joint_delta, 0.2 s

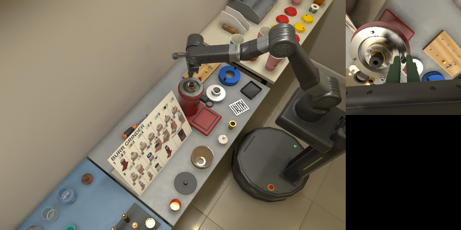R joints -30 54 52 0 73 -15, 662 267 292, 1 0 -100, 71 -71 0, 10. Torso joints 532. Base. Camera 235 1036 1450, 27 -39 -88, -79 -61 3

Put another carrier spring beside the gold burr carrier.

R500501502500497500498 B500500500
